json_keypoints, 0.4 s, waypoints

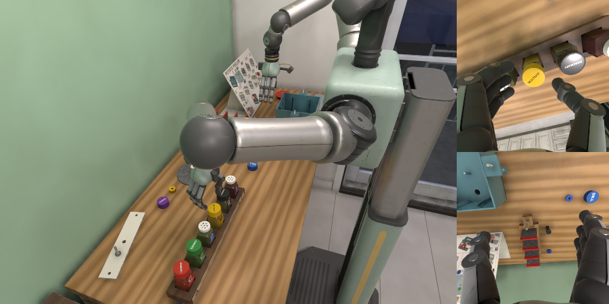R 399 -335 270, 1 0 -100, 0 100 0, 126, tips 0 -75 145, 23 74 147, 0 74 147, -23 74 147. L 444 254 158, -1 0 -100, -44 -90 0, 61, tips 0 38 145, 23 -35 147, 0 -40 147, -23 -36 147. Base. Camera 93 856 859, 33 -73 -60, -93 -37 -5
{"right": {"points": [398.1, -335.0, 389.6, 399.0, -408.3, 269.8, 399.1, -262.2, 269.5], "thumb": [0.0, -75.3, 145.1], "index": [23.0, 73.7, 146.7], "middle": [0.0, 73.6, 146.7], "ring": [-23.0, 73.6, 146.7]}, "left": {"points": [444.5, 254.4, 277.6, 426.3, 218.1, 157.7, 461.6, 290.7, 157.5], "thumb": [0.0, 38.4, 144.5], "index": [23.0, -35.1, 146.5], "middle": [0.0, -40.0, 146.6], "ring": [-23.0, -36.4, 146.5]}, "base": [0.0, 0.0, 0.000]}

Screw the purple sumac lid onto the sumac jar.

{"right": {"points": [399.5, -335.1, 389.0, 400.5, -408.4, 269.2, 400.5, -262.3, 268.9]}, "left": {"points": [526.8, 242.8, 279.1, 536.1, 204.9, 159.0, 514.9, 280.7, 159.3], "thumb": [0.0, 38.9, 144.5], "index": [23.0, -36.8, 146.5], "middle": [0.0, -36.8, 146.6], "ring": [-23.0, -36.9, 146.6]}, "base": [-0.1, 0.0, 0.000]}
